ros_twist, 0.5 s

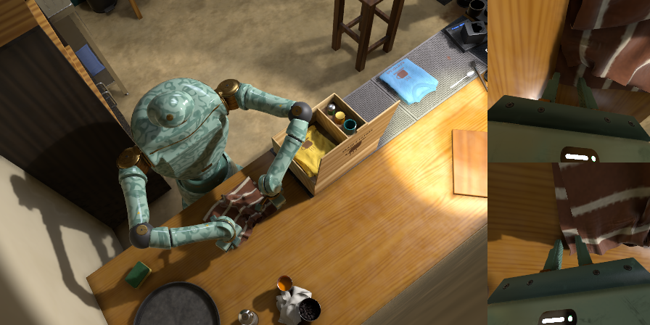R 529 -110 16, 0 1 -100, -31 95 1, 25. L 501 131 14, 1 1 -100, -100 0 -1, 34. Base. Camera 1050 -140 1650, -43 15 -89, 59 79 -15

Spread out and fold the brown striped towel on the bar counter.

right_twist: {linear: {x: 0.001, y: 0.000, z: -0.010}, angular: {x: 0.00, y: 0.00, z: 0.00}}
right_gripper: {position: 0.025}
left_twist: {linear: {x: -0.002, y: 0.000, z: -0.007}, angular: {x: 0.00, y: 0.00, z: 0.00}}
left_gripper: {position: 0.033}
cmd_vel: {linear: {x: 0.000, y: 0.000}, angular: {z: 0.000}}
